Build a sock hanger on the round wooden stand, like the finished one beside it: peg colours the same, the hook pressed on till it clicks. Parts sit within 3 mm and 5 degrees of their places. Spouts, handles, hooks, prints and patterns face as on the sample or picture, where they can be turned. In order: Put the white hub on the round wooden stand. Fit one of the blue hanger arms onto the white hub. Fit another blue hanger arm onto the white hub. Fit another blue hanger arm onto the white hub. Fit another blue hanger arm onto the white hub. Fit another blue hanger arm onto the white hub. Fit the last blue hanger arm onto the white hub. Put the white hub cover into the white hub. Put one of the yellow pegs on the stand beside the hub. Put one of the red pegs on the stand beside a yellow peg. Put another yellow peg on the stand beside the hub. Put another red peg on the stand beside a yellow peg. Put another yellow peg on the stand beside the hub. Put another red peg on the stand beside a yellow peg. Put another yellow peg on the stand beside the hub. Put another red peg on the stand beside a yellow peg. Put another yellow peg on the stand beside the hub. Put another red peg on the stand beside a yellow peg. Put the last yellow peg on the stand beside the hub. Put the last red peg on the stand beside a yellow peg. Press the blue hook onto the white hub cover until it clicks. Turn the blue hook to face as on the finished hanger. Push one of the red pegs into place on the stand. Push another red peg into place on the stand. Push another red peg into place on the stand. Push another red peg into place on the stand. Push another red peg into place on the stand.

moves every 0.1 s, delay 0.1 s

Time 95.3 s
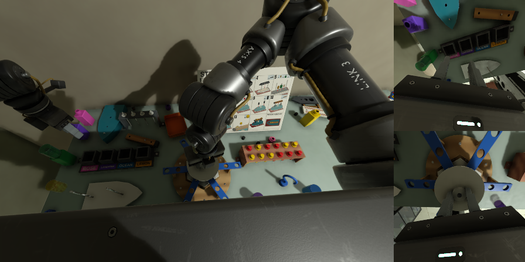C557 R505626295500600500594500534030e543530332 L393608316500600500590500457044e353522274

R500503501
R499507501
R499512501
R500514500
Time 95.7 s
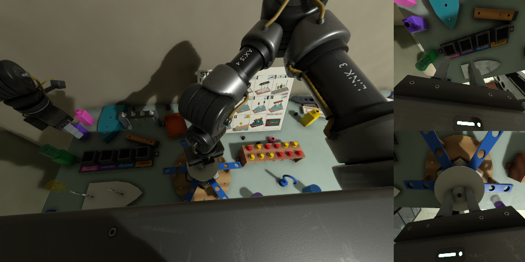C557 R504629295500600500594500534030e543532333 L393607316500600500590500457044e353522274

R500514500
R500512500
R500510500
R500508500
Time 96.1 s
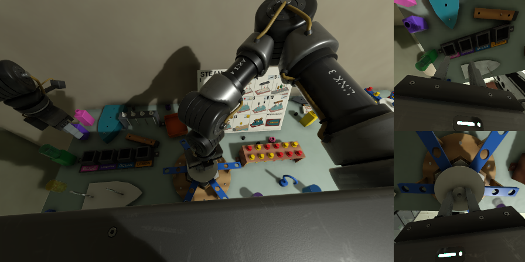C557 R504634295500600500594500534030e542537333 L393607316500600500590500457044e353522274

R500505500
hold
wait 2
R500500500499500500520
hold
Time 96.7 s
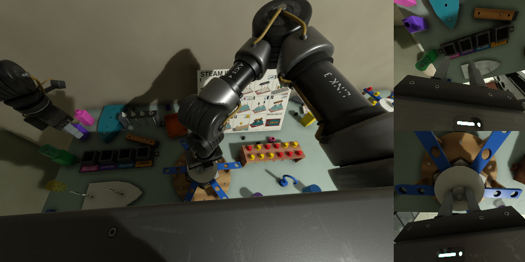C557 R504635295500600500594500534030e542538334 L393607316500600500590500457044e353522274

hold
hold
hold
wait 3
R501491500
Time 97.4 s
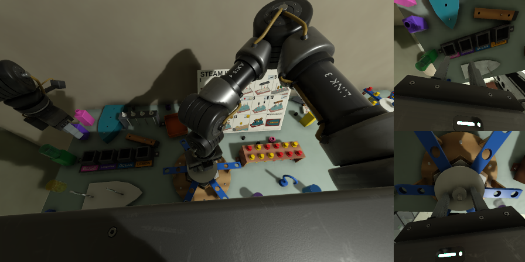C557 R504635295500600499594500534050e542539334 L393608316500600500590500457044e353522274

R503481503
R511473513
R520471524501500500500e539469501
R530473537e555471500
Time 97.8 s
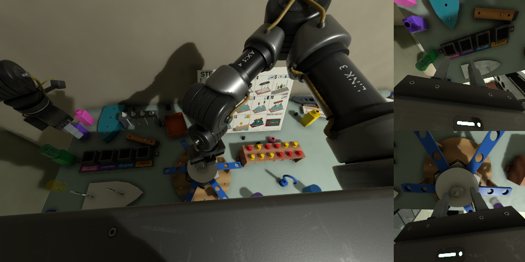C557 R508626300500600500594500534050e551530334 L394608316500600500590500457044e353522274

R537475546
R538479548
R534482542
R525486531
